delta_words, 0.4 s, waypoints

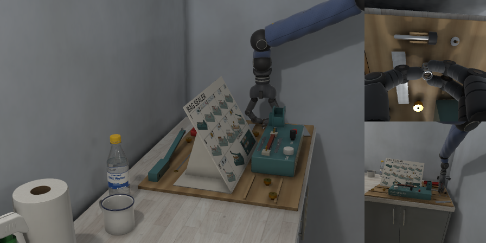R 331 623 1794, 5 100 -2, 94 -6 -35, 6, tips 0 -15 157, 15 13 159, -15 13 160. Base. Camera 657, -1 32 95, 100 3 0

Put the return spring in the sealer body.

R up 10 close 6t500504498i500497499m500497499 B500500500
